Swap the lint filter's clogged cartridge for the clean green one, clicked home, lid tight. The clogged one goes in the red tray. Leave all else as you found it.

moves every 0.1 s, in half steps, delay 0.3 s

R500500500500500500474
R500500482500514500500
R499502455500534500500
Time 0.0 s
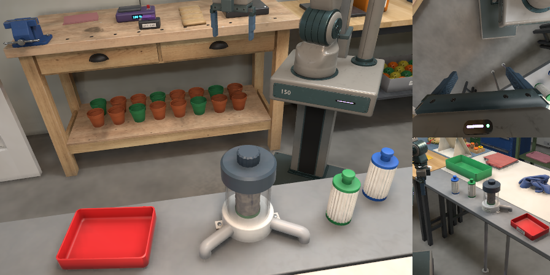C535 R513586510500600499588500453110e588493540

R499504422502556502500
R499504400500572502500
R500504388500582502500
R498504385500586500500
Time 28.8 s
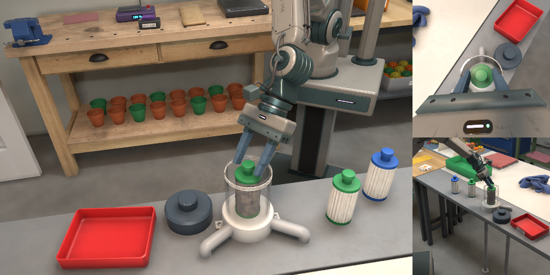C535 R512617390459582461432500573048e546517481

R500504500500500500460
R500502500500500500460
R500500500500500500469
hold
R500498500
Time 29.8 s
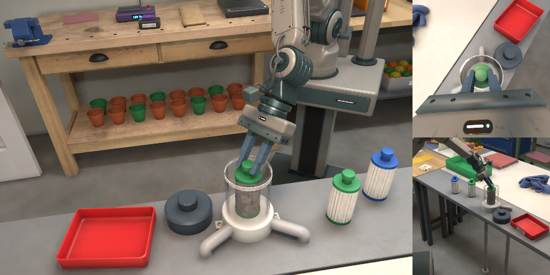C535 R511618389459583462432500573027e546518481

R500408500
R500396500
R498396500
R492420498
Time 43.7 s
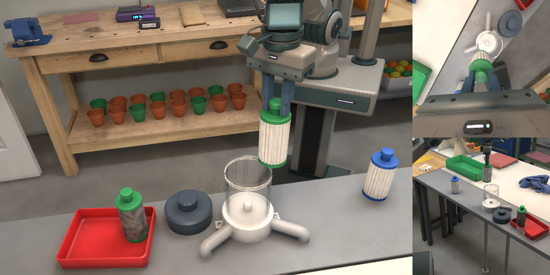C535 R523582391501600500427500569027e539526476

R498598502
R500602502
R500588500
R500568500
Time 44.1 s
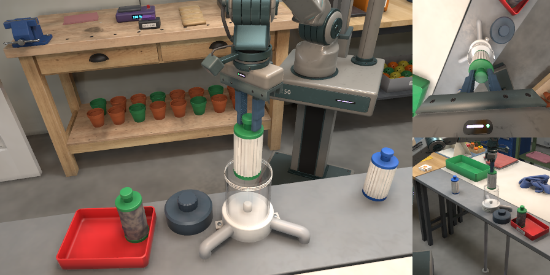C535 R512591390500600500432500574027e535532475

R500536502
R502512502
hold
hold
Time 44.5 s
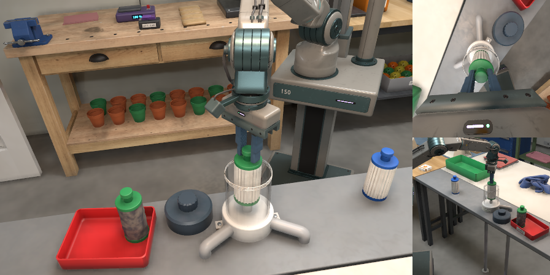C535 R512610390500600500432500574027e531536474

hold
R502502498
R505506497
R502510498
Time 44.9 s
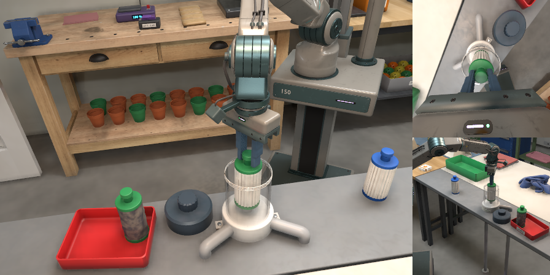C535 R513612390500600500432500574027e531537474

R500512500
R500512500
R500510500
R500510500
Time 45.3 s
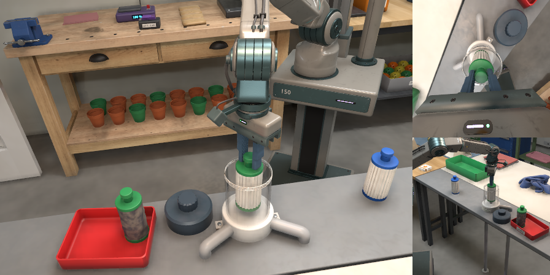C535 R513613390500600500432500574027e531537474

R500510502
R500512500
R502512500
R500514500
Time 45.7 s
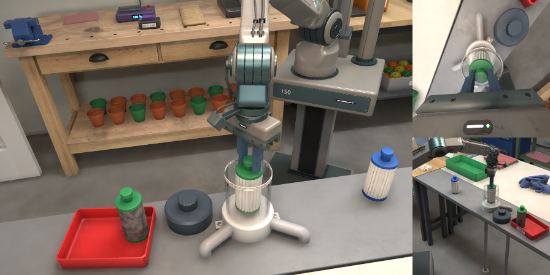C535 R513615390500600500432500574027e530538473

R500516500
R500514500
R500518500
R500520500
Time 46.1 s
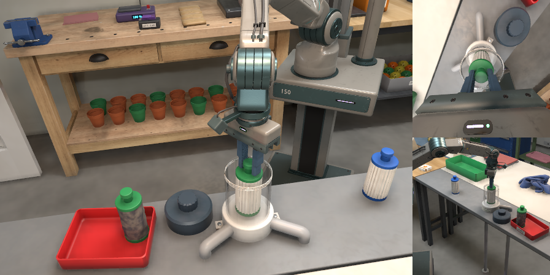C535 R513617390500600500432500574027e530538473

R500524500
R500520500
hold
hold
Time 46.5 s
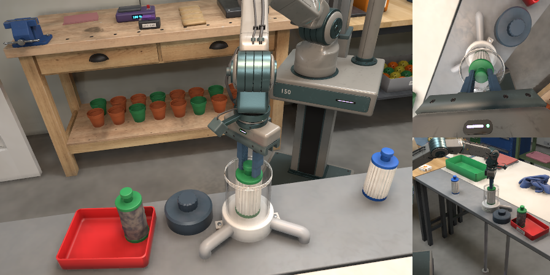C535 R513619390499600500432500574027e530539473

R502508500
R502498500
R502496500
hold
hold
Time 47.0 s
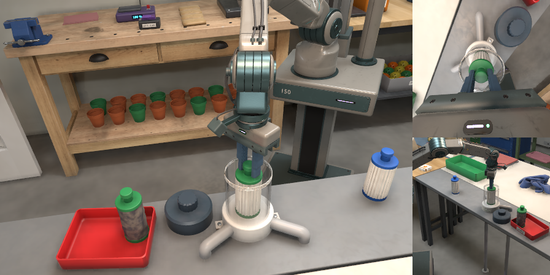C535 R513619390500600499432500574027e530539473

R502496500502500498523
hold
hold
hold
R498486500
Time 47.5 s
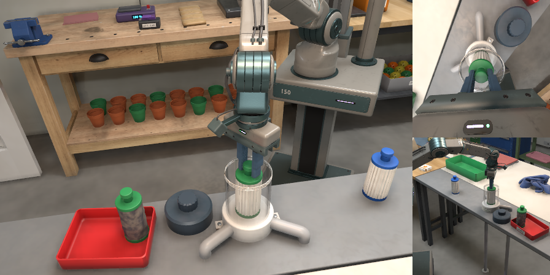C535 R513619390500600500432500574031e530539473

R498454500
R487438502500504500522
R466448506500510502500
R437470510500516502500
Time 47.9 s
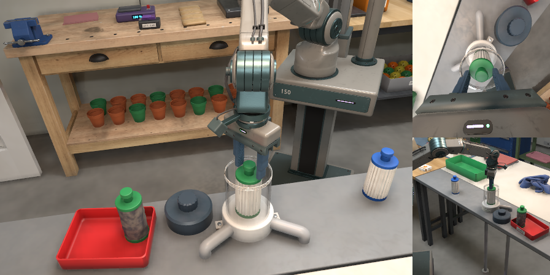C535 R513617390500600500432500574050e530539473

R413488516500522500500
R398498519500526500500
R395502518500528500500
R401512515500528500500
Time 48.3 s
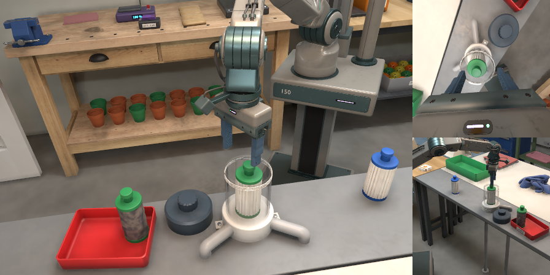C535 R506607391499600500437500578072e530537474

R413530516500524502500
R437556512500518502500
R464582507500510502500
R485592503
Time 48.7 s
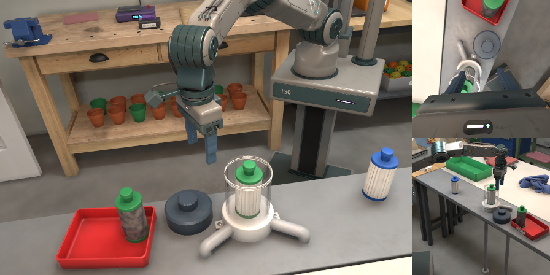C535 R485607395501600500454500589072e525546472

R496584501
R500554502500500500500
R502526500
hold
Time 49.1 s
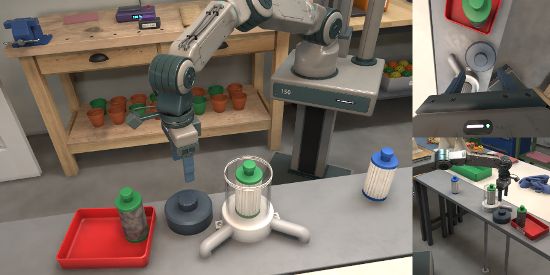C535 R476623397500600500462500592072e520555471

hold
hold
R502528498500500500494
R504558499
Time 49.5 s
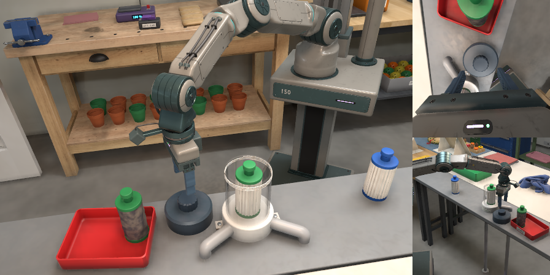C535 R476630397500600500462500592072e519558471

R504576499e488534498
R500568498e490534498
R500552500e493528496
R500534500
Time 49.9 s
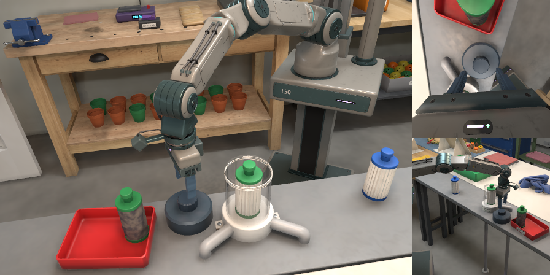C535 R476636397500600500462500592066e519560470

R500516500
hold
hold
hold
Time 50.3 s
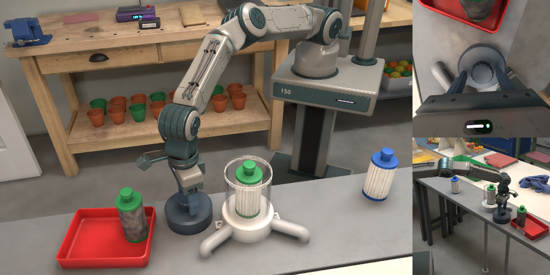C535 R476647396500600500462500592066e517566470

R500500500500500500460
R500500500500500500460
R500500500500500500460
R500498500500500500490
R500484500500500500490
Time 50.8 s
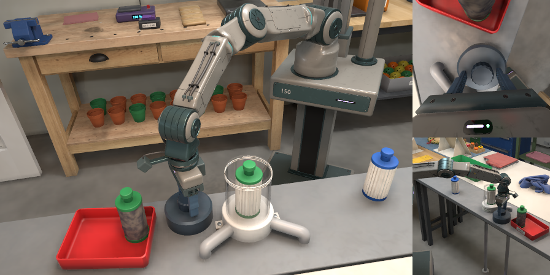C535 R476648396500600500462500593055e517567470

R500458500500500500490
R500426500
R500402500
R500392500
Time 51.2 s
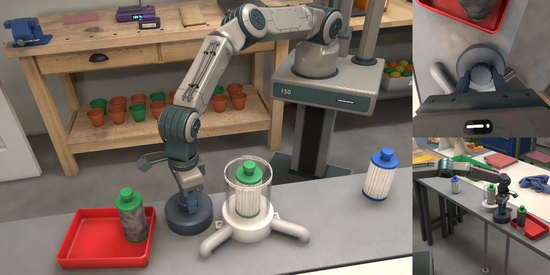C535 R476647396500600500462500593047e517566470

R500388500
R500390498
R500390498
R509394498500496500500
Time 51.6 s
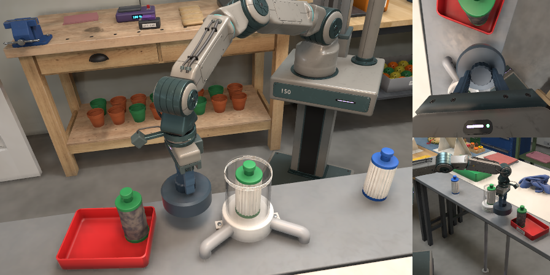C535 R476629396500600500462500592047e519558471

R521400496500490500500
R538422495500480500500
R550452494500472500500
R560478493502468500500
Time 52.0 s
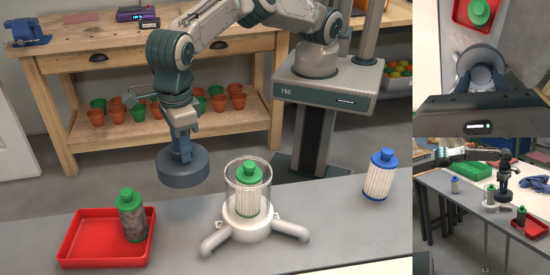C535 R477606396500600500461500592047e524551470

R565492490500466498500
R567498489500464498500
R567500491500462498500e507474516
R567500491500462500500
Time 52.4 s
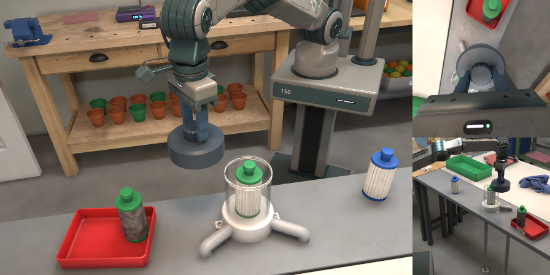C535 R487595395499600500444500583047e528543472

R565502490500464500500
R561506492500468498500
R553516492500472498500
R536528495500480500500
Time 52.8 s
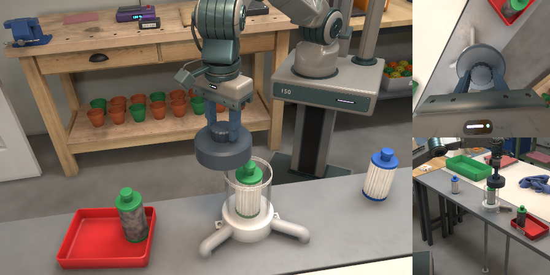C535 R501595393499600500424499565047e530536475

R519542498500490500500
R508540502
R500522502
hold
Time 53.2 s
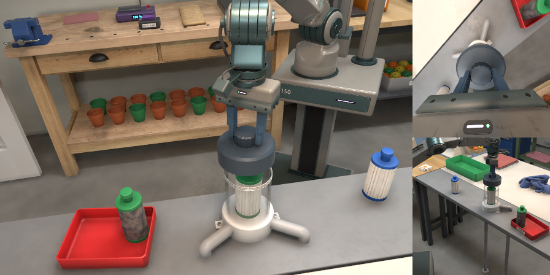C535 R512598391499600500413499548047e532534475

R500498500
hold
R500502498
R498506498
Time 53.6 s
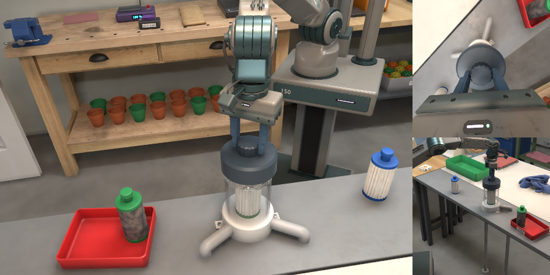C535 R513603391500600500412500547047e531535475

R498510498
R498512498
R500514500
R500516500
R502516502
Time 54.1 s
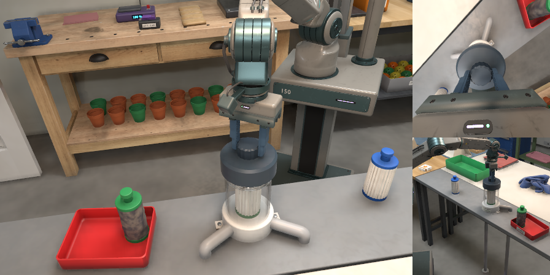C535 R512605390500600500412500548047e531535475

hold
R500504498500500500500
hold
hold
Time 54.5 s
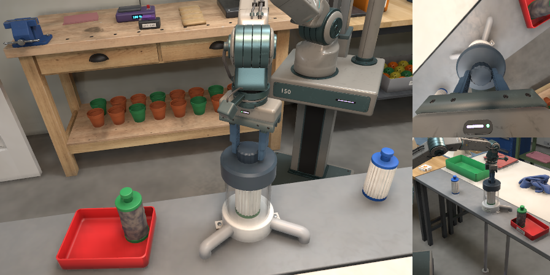C535 R512607391500600500412500547047e530536475

R500506498500546500500
R500506498500592502500
R498506498500614502500
R498506498500616502500
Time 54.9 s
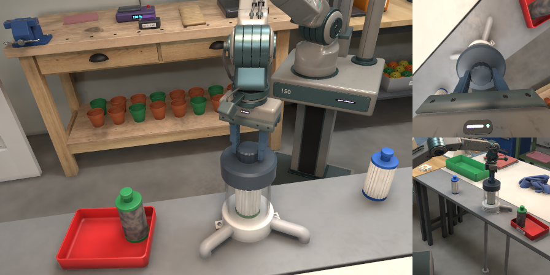C535 R512607391500600500413500550047e530536475

R498506498499616504500
R498504498499616504500
R498504500499616504500
R498504500499616504500
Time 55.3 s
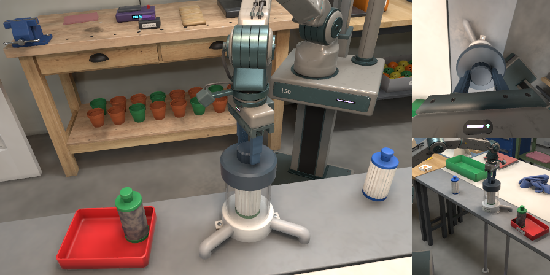C535 R513607391501600500476500597047e534534473

R498504500497616504500
R498504500497616504500e518494493
R498504500497616504500
R498504500497616504500
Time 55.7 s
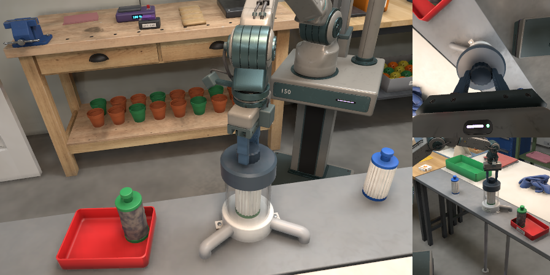C535 R513608390500600500556500583047e539531471

R500504500497616504500
R500504500497616504500
R500504500499616504500
R500502500499616504500
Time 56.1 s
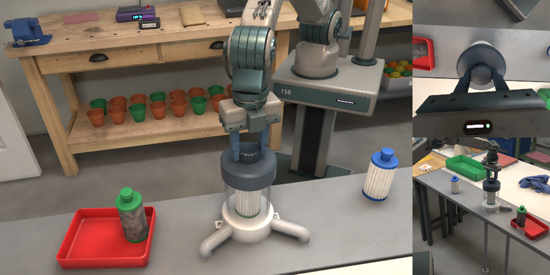C535 R513608390501600500599499514047e543530469

R500502500499616504500
R500502500499616506500
R500502500499616506500
R500502500499616504500
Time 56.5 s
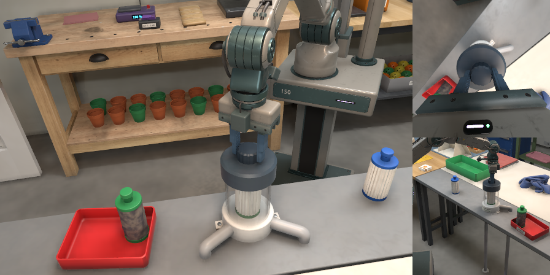C535 R512608390502600500577499436047e548529467

R500502500500614502500
R500502500500614502500
R500502500499614504500
R500502498499614504500
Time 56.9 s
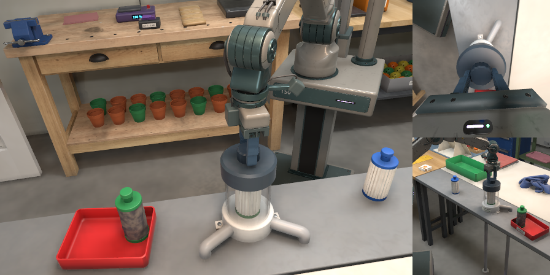C535 R512609391501600499504499400047e553529465

R500502498497614504500
R500502498497614504500
R500500498497614504500
R500500498497616504500
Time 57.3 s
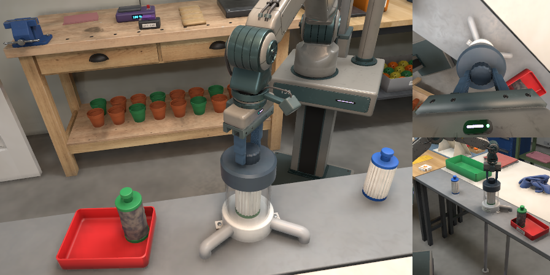C535 R512609391501600500429501430047e558530462

R500500498497616506500
R500500498497606506500
R500500498497568506500
hold
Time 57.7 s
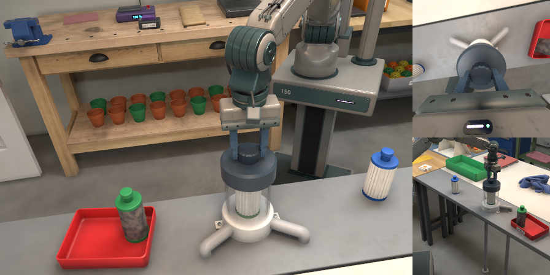C535 R512609391502600501400502506047e562531459

hold
hold
R500500498501500504514
R500500498501500504513
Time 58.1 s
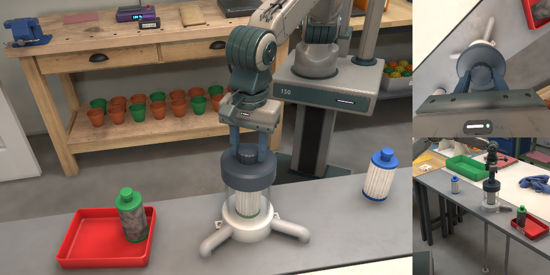C535 R512610391502600500411502546047e565532458

hold
hold
R498500502500474500500
R498500500502430500500
R498500500502398498500
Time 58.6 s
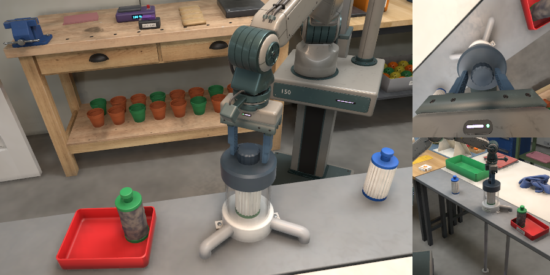C535 R513610390500600500411500546060e566532457

R500500500502386498500
R500500500502386498500e472490517
R500500500502386498500
R498500502502386498500
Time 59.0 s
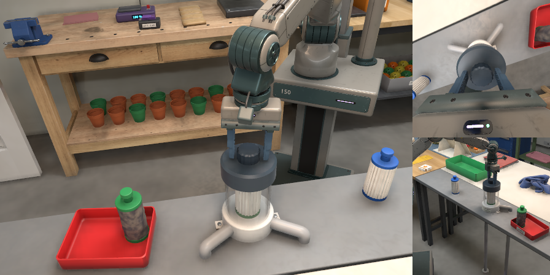C535 R512610390500600500400500505060e564531459

R500500500502384498500
R500498500502384498500
R500500500503386496500
R500500502503386496500
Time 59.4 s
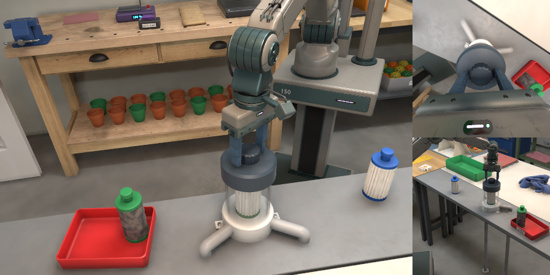C535 R512610390499600500429500429060e558529462

R500500502502386498500
R500500500500386498500
R500500500502386498500
R498502500502386498500
